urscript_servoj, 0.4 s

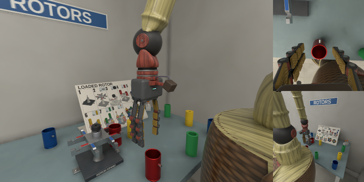R joints -42 -7 43 122 -1 21 23, 282 225 141, 1 0 -100, 34 -94 0, 70. Torso joints 280. Base. Camera -45 396 349, 91 -38 -18, -39 -92 -2
servoj([-0.7329, -0.1159, 0.7504, 2.1287, -0.0158, 0.3646, 0.4007])
rq_move(120)
set_torso([0.280])
set_base([0.000, 0.000, 0.0000])

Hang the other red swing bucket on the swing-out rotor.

servoj([-0.7407, -0.1242, 0.7850, 2.1655, 0.0106, 0.3040, 0.3662])
